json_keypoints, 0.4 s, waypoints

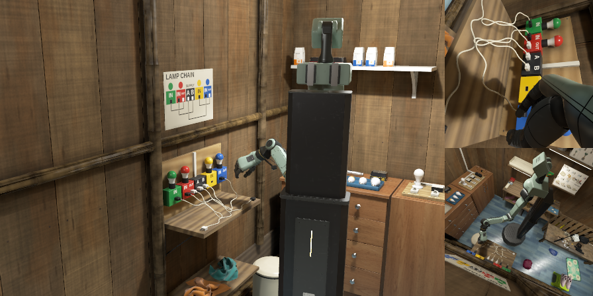R 476 474 145, 51 42 -75, -65 76 -1, 14, tips 20 33 149, 20 80 150, 8 52 89, -13 48 80. Base. Camera -1783 -185 843, 92 32 -22, 32 -95 0
{"arm": {"points": [414.8, 423.0, 234.5, 487.0, 460.8, 144.7, 464.9, 487.0, 144.5], "thumb": [20.1, 32.8, 148.8], "index": [20.1, 80.2, 150.2], "middle": [7.7, 52.1, 89.3], "ring": [-13.3, 48.4, 79.6]}, "base": [0.0, 0.0, 0.000]}

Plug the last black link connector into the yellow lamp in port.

{"arm": {"points": [401.7, 402.2, 200.0, 483.2, 401.9, 110.3, 476.0, 435.6, 110.2], "thumb": [19.9, 32.6, 148.9], "index": [19.9, 79.9, 150.1], "middle": [7.6, 52.2, 89.6], "ring": [-13.3, 48.4, 79.7]}}
